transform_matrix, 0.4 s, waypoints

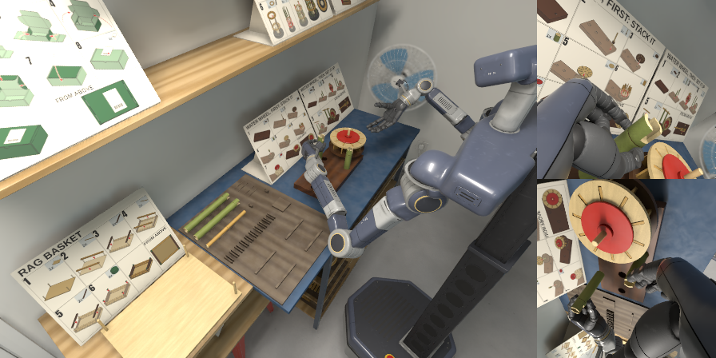R 527 -178 271, 30 95 1, 9 -2 -100, 96, tips 15 -13 123, 21 106 124, 4 106 125, -12 107 121, -28 101 104. L 618 48 183, 21 -96 -17, -98 -21 0, 13, tips 15 -27 124, 15 -64 125, 6 -45 63, -10 -43 56, -22 -42 51. Base. Camera -141 893 990, 60 -44 -67, -61 -79 -2
right matrix: 0.948 0.088 0.305 0.527 -0.304 -0.017 0.952 -0.178 0.089 -0.996 0.010 0.271; gripper: 0.096; thumb: 0.015 -0.013 0.123; index: 0.021 0.106 0.124; middle: 0.004 0.106 0.125; ring: -0.012 0.107 0.121; little: -0.028 0.101 0.104
left matrix: 0.036 -0.977 0.211 0.618 -0.169 -0.214 -0.962 0.048 0.985 -0.001 -0.173 0.183; gripper: 0.013; thumb: 0.015 -0.027 0.124; index: 0.015 -0.064 0.125; middle: 0.006 -0.045 0.063; ring: -0.010 -0.043 0.056; little: -0.022 -0.042 0.051
base: 0.000 0.000 0.000

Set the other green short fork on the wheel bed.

right matrix: 0.949 0.088 0.304 0.527 -0.304 -0.016 0.953 -0.179 0.088 -0.996 0.011 0.271; thumb: 0.015 -0.012 0.123; little: -0.028 0.104 0.102
left matrix: 0.037 -0.977 0.211 0.618 -0.170 -0.215 -0.962 0.047 0.985 -0.001 -0.174 0.183; gripper: 0.000; thumb: 0.016 -0.038 0.121; index: 0.016 -0.055 0.123; middle: 0.006 -0.045 0.062; ring: -0.011 -0.042 0.056
base: 0.020 -0.107 0.115
